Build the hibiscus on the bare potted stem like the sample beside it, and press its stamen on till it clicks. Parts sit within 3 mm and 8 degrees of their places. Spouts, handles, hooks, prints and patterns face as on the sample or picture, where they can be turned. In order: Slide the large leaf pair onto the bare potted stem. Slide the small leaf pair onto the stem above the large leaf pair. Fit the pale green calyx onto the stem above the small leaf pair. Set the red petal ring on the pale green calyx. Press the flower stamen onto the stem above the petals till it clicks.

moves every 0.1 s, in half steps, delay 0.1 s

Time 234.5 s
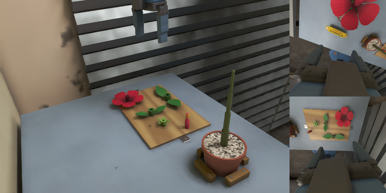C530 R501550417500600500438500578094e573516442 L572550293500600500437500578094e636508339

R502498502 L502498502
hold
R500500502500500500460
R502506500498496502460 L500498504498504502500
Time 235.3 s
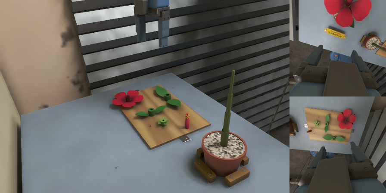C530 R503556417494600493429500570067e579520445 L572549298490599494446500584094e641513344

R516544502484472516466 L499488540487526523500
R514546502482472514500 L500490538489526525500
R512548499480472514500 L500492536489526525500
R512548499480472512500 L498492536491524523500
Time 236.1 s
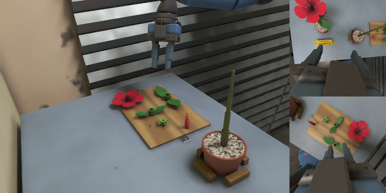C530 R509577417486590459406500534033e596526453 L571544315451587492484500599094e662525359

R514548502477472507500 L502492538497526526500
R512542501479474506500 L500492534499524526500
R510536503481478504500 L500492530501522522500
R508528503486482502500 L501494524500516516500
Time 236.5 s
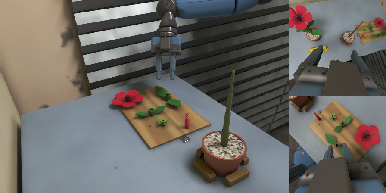C530 R512587418492582443401500514033e595526455 L572542323435576502502500600094e671527364

R506520503492488501500 L500496516501510512500
R504512500496494502500 L501498508501508508500
R502504500
R502500500500498500500 L500500500
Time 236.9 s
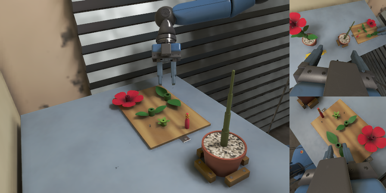C530 R512590418495579439400500509033e594525456 L572542325430572506508500600094e673527366

R500500500
hold
hold
R500500498
R499512492
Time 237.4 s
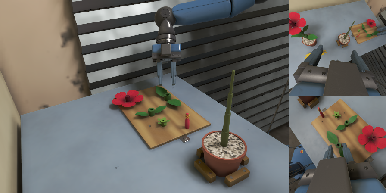C530 R512590418495579439400500508033e593525456 L572542325431572506508500600094e673527366

R498526484
R498532482
R500532484
R499528488
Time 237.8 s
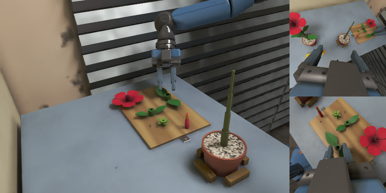C530 R512596415495579439400500508033e591525455 L572542325431572506508500600094e673527366

R499522494
R500510498
R502502500
hold
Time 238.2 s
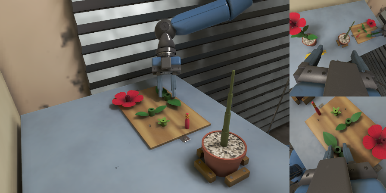C530 R512599413495579439400500508033e589524455 L572542325431572506508500600094e673527366

hold
R500500500500500500496
hold
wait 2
R500498500500500500496
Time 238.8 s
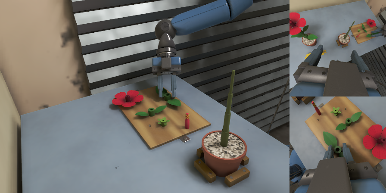C530 R512600413495579439400500508029e589524455 L572542325431572506508500600094e673527366

hold
R500500500500500500496
hold
R502500500500500500496
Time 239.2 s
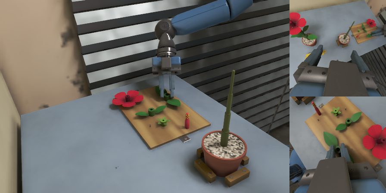C530 R512599413495579439400500508022e589524455 L572542325431572506508500600094e673527366

hold
R500500500
hold
hold
R500480498
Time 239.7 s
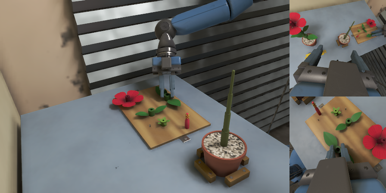C530 R512599413495579439400500508022e589524455 L572542325431572506508500600094e673527366

R501456494500502500500
R507436477500506500500
R515424457500510500500
R521420444498514500500
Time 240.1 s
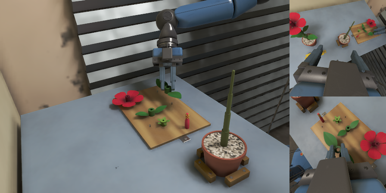C530 R513586408492579439401500512022e596526454 L572542325431572506508500600094e673527366

R522420436498516500500
R520422434498516500500
R520424436498516500500
R520424436498516500500
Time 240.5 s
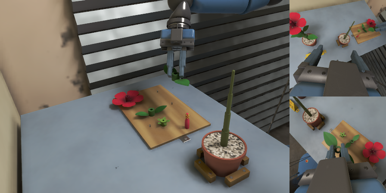C530 R518569394484579440403500525022e603527453 L572542325431572506508500600094e673527366

R522422436500516500500
R522422436500516500500
R522422434498516500500
R520426434498516500500
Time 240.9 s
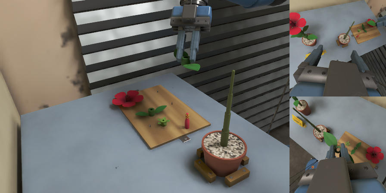C530 R523552380477579443407499537022e604527450 L572542325431572506508500600094e673527366

R522430430500516498500
R525442422500516498500
R526456416500516500500
R529474411500516500500
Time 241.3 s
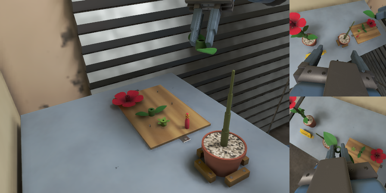C530 R528539363470579447413500549022e600526443 L572542325431572506508500600094e673527366

R531490407498516500500
R528498417498514500500
R522504432500512500500
R513512455500508500500
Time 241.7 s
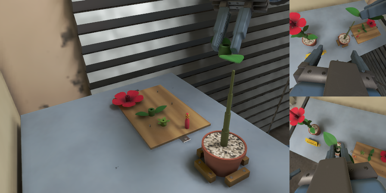C530 R534538344464579450419500558022e598523433 L572542325431572506508500600094e673527366

R507516479
R503512494
hold
hold
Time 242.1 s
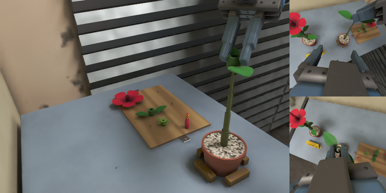C530 R535540341464579451420500559022e598523432 L572542325431572506508500600094e673527366

R500500500
hold
hold
hold
R500514500
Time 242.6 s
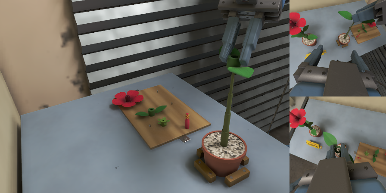C530 R535541341464579451419500559022e598523432 L572542325431572506508500600094e673527366

R502530498
R502550498
R502564500
R500570500
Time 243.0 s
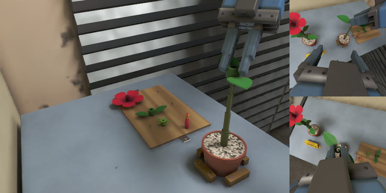C530 R535549341464579451419500559022e600524434 L572542325431572506508500600094e673527366

R500570500
R500558502
R502544502
R502534500
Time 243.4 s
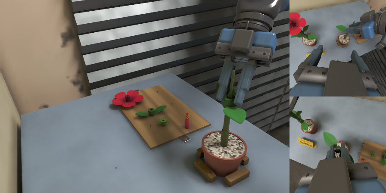C530 R535563341464579451419500559022e601525436 L572542325431572506508500600094e673527366

R500530500
R500536500
R500542500
R500536500
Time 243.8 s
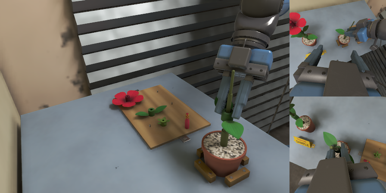C530 R535571341464579451419500559022e601525436 L572542325431572506508500600094e673527366

R500524500
R500512500
hold
hold
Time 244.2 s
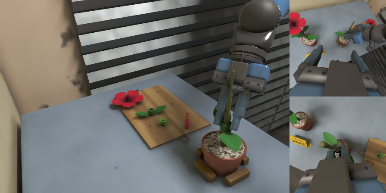C530 R535576341464579450419500559022e601525436 L572542325431572506508500600094e673527366

hold
R500500502500500500510
R500500502500500500509
hold
hold
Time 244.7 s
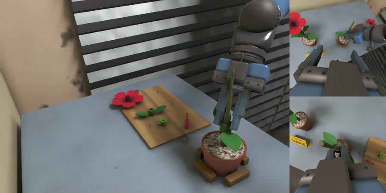C530 R535576341464579450419500559030e601525436 L572542325431572506508500600094e673527366

hold
hold
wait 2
R507484509
R514468522
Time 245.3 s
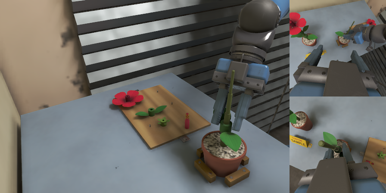C530 R536575342464579450419500559031e602525437 L572542325431572506508500600094e673527366

R513464544500494500500
R504468567500486500500
R488490581502478498500
R472512585502474498497
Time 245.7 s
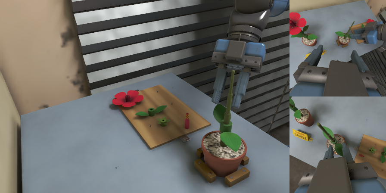C530 R536569355469580448414500551031e606527447 L572542325430572506508500600094e673527366

R455524577502472498500
R443530570504472498500
R436530563504472500500
R434530561504472500500 L500500500
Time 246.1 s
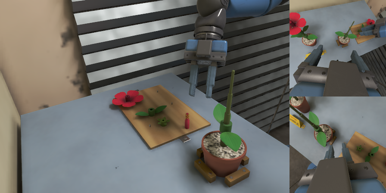C530 R525575372482581444405501531028e602527448 L572542325431572506508500600094e673527366

R432530561504472500500
R434532563502472500500
R434532563502472500500
R434530561504474500500
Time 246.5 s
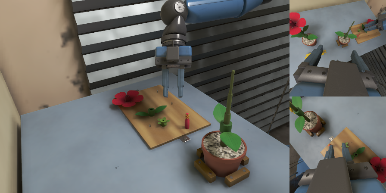C530 R510582385495581442400501510028e587523446 L572542325431572506508500600094e673527366

R441526554504476500500
R452522545504480500500
R466516532504486500500
R479510522502492502500
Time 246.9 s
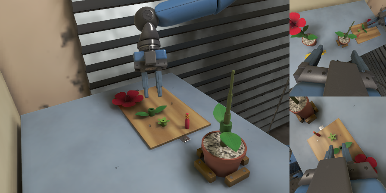C530 R499587395504583444400501494028e571516446 L572542325431572506508500600094e673527366

R491504511502496502500
hold
hold
R500500500500500500500
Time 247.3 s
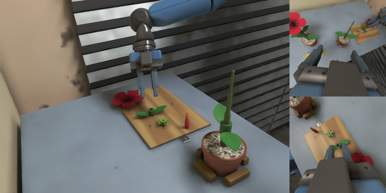C530 R497588397504583444400500492028e570515446 L572542325431572506508500600094e673527366

hold
hold
hold
R503512490
R504528480
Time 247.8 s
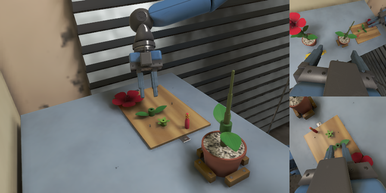C530 R497588396504583444400500492028e569515446 L572542325431572506508500600094e673527366

R504532480
R502530484
R499528488
R501524492
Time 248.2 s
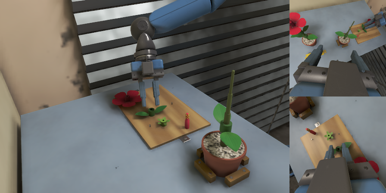C530 R498596392504583444400500492028e565512443 L572542325431572506508500600094e673527366

R500512498
R500502500
hold
hold
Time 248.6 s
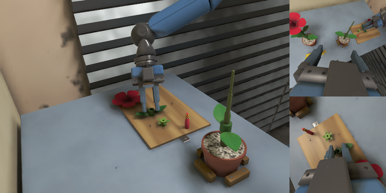C530 R498598392504583444400500492028e564511443 L572542325431572506508500600094e673527366

R502502500500500498496
hold
R502502500500500500500
hold
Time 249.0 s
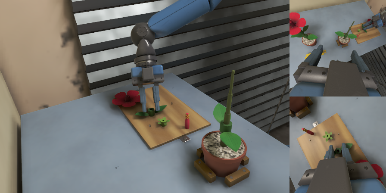C530 R498598392504583444400500492024e563511443 L572542325431572506508500600094e673527366

R500502500500500500496
hold
R500498500500500500496
hold
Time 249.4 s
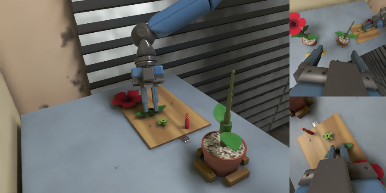C530 R498598392504583444400500492018e564511443 L572542325431572506508500600094e673527366

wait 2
R500500500500500500496
R500496500
R500478498
R502456496500502500500
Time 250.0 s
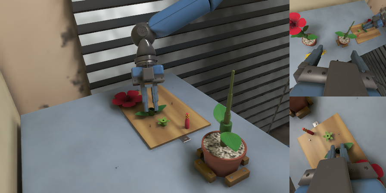C530 R498596392504583444400500493018e565512443 L572542325431572506508500600094e673527366

R512440483500512500500
R522428468500520500500
R531422459500528500500
R534418450498534500500
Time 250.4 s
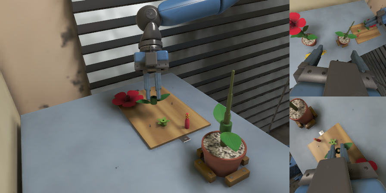C530 R502581386496583445400500507018e579520444 L572542325431572506508500600094e673527366

R537416446498534500500
R537416446498534500500
R536418448500536498500
R536418448500536498500
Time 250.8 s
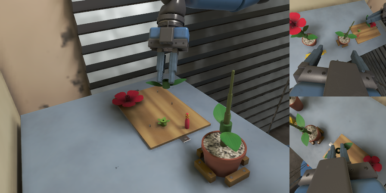C530 R510562374481583448406500534018e591524443 L572542325431572506508500600094e673527366

R536418448498536500500
R534418448498536500500
R537422446500536500500
R539428444500536500500
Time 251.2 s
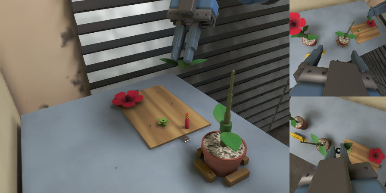C530 R518544363467583455419500558018e594524438 L572542325431572506508500600094e673527366

R546446437500536500500
R551468429500536500500
R551484429500532500500
R548498437498526500500
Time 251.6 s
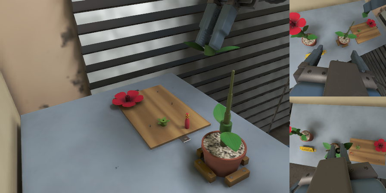C530 R529536348456583465437499578018e595521428 L572542325431572506508500600094e673527366

R533510456498520498500
R517518476500512498500
R507516491500504500500
hold
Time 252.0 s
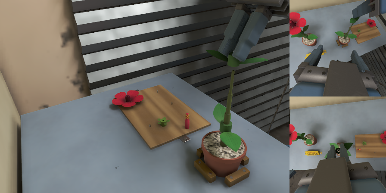C530 R534539341453583470446500584018e597520424 L572542325431572506508500600094e673527366

hold
hold
hold
R502502500500502500500
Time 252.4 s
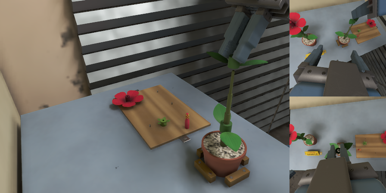C530 R534539341453583469445500584018e597520424 L572542325431572506508500600094e673527366

hold
R500500502500502500500
R500500502500502500500
R500504500500504500500
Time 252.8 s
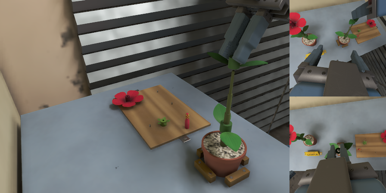C530 R534539341452583470447500585018e597520424 L572542325431572506508500600094e673527366

R502506500
R502510500
R500518500
R500536500
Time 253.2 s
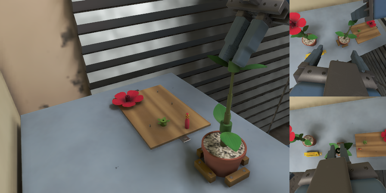C530 R534542341452583471448500586018e598520424 L572542325431572506508500600094e673527366

R500548500
R500546502
R500538502
R500534500
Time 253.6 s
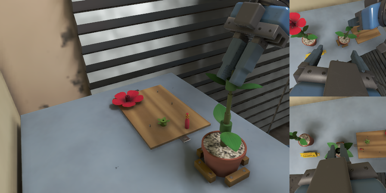C530 R534552341452583471448500586018e599522427 L572542325431572506508500600094e673527366

R502532500
R502538500
R500542500
R500534502
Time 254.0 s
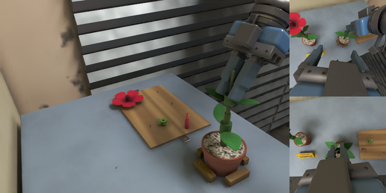C530 R534560341452583471448500586018e600522428 L572542325431572506508500600094e673527366

R500522502
R500512500
hold
hold
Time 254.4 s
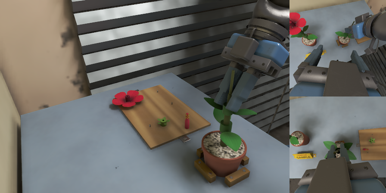C530 R534564341452583471448500585018e600522428 L572542325431572506508500600094e673527366

R502500500500500500510
R500500500500500500509
R500500500
hold
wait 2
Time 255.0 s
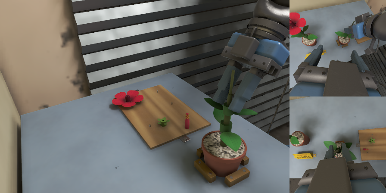C530 R534563341452583471448500585027e600522428 L572542325431572506508500600094e673527366

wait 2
R513490510
R528478521
R533472544500502498500
R526476568503506494500
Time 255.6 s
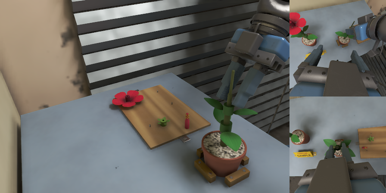C530 R538560344452583471448500586027e603524433 L572542325431572506508500600094e673527366

R502496585505508493500
R476522588505508491519
R455544575505510489500
R443558558505510489500
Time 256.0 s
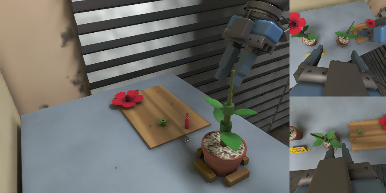C530 R537562363456587476453501588027e605526442 L572542326430572506508500600094e673527366

R438566547507510491500
R439566543507510491500
R441566541505510491500
R441564541503510490500
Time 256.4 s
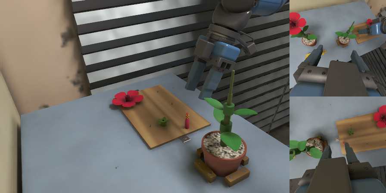C530 R523577373462591484460500592046e599525441 L572542325431572506508500600094e673527366

R445558538503508492500
R454548531503506494500
R467534522503506494500
R480522514
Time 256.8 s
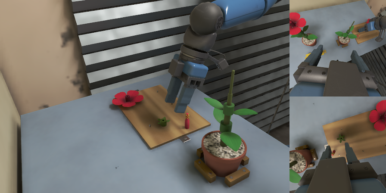C530 R512589381467593488466500594046e592523438 L572542325431572506508500600094e673527366

R491510507
R498500502500500500500
R500498500
hold
